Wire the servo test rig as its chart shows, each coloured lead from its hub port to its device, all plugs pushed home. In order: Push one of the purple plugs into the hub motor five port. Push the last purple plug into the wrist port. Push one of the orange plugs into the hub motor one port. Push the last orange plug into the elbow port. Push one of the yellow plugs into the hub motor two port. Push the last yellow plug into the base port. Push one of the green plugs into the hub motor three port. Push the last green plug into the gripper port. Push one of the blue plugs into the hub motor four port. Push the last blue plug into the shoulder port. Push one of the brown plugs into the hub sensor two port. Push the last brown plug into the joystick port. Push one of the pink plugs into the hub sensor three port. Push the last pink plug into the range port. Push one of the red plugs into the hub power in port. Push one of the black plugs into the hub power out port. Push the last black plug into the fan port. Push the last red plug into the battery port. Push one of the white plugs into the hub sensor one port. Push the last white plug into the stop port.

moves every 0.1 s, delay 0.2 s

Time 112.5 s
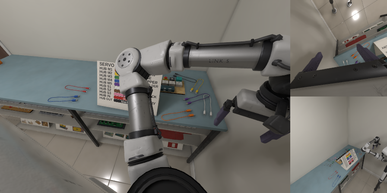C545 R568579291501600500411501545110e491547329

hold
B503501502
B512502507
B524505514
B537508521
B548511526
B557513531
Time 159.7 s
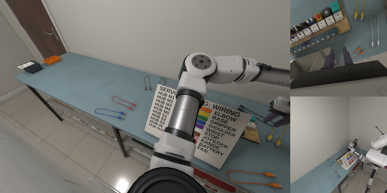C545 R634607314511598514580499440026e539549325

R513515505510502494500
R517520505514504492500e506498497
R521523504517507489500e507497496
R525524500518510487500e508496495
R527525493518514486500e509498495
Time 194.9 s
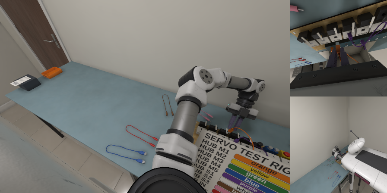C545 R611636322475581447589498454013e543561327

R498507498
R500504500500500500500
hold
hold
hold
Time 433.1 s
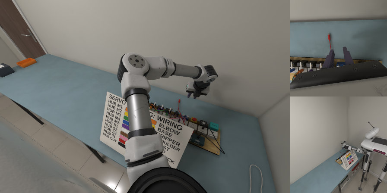C545 R575632379505594533597503478028e490551330

R486528528519497496500e505497500
R488526522517500495500e505497500
R489524515514502495500e505498500
R491521509509504496500e504499500
R494516504506504497500e503499500
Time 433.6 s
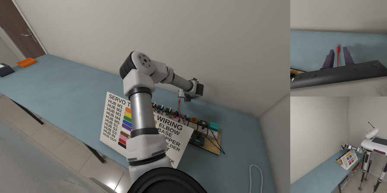C545 R568646393506579561599503486028e494550330

R496509501503502498500e502499500
Re501499500
hold
R500500501
hold
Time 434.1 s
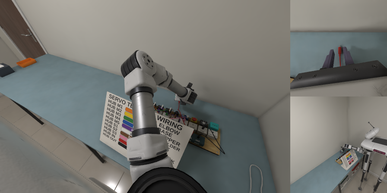C545 R566652394512574566598500482028e495550330

hold
R500504500
R500508500e493512503
R500513501e489522505
R500516503500500499500e487526505
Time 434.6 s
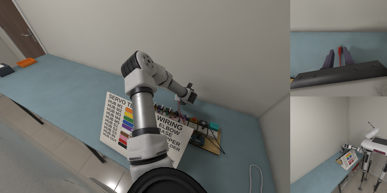C545 R566653394512574566598500482028e495550331

R501516504e491526505
R501513505e494522504
R501508503e496514502
R500505502
R500502501
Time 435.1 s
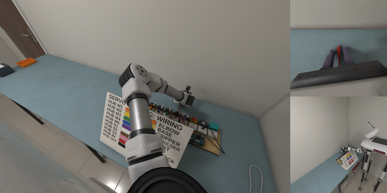C545 R566660396512574566598499482028e491562333

hold
R500501500500500500472
hold
hold
hold
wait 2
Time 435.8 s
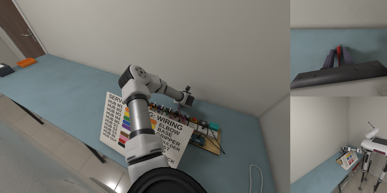C545 R566660396513574566598499482021e490563333

hold
hold
R500497501497501501500
R500492501493502502500e497493498
R501482500488504503500e496488497
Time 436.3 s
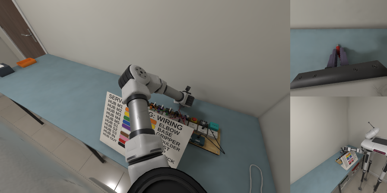C545 R566660396513574566598499482010e490563333

R501472496484506505500e492485495
R502459493480510507500e492483494
R503451489478515509500e495483494
R505443485477520510500
R506439480477524510500
